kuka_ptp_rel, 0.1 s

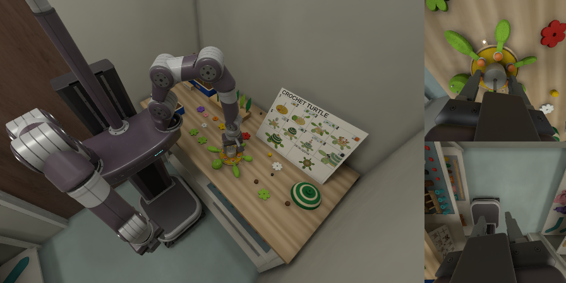R joints -10 13 47 90 0 30 0, 415 -124 122, 1 0 -100, 18 -98 0, 44. L joints 42 17 49 102 -17 13 125, 270 396 60, -5 4 -100, 50 87 1, 62. Torso joints 755. Base. Camera 668 -26 876, -49 37 -79, 65 76 -4

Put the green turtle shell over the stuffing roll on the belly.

L: PTP_REL {A1 0.18, A2 -1.80, A3 -1.47, A4 1.75, A5 1.43, A6 1.41, A7 -2.12}
